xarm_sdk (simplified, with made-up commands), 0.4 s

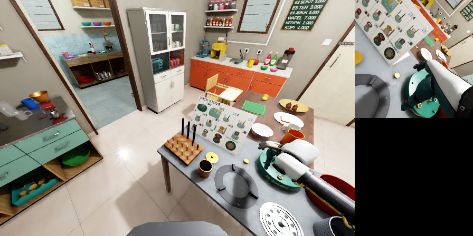R 424 -464 173, 0 0 -100, 94 -34 0, 96, tips 15 -12 123, 24 105 124, 6 106 125, -10 41 66, -21 39 60. Base. Head -1 39. Camera 82 -7 727, 77 -1 -64, -1 -100 0
arm.set_servo_cartesian([423.8, -463.6, 173.2, 179.7, 0.2, 70.1])
arm.set_gripper_position(850)
arm.move_thumb(15.1, -12.3, 123.0)
arm.move_index(23.9, 105.4, 124.3)
arm.move_middle(6.1, 106.3, 125.3)
arm.move_ring(-9.9, 40.5, 66.4)
arm.move_little(-21.3, 39.2, 59.8)
base.move(0.0, 0.0, 0.0)
head.move(-0.9, 39.0)

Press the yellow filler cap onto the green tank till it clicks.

arm.set_servo_cartesian([424.1, -464.2, 172.7, 179.6, 0.0, 70.1])
arm.move_thumb(14.9, -12.0, 123.1)
arm.move_index(23.6, 105.6, 124.3)
arm.move_middle(5.5, 106.3, 125.3)
arm.move_ring(-10.0, 40.7, 66.3)
arm.move_little(-20.6, 38.8, 59.5)
base.move(10.6, 1.3, 3.1)
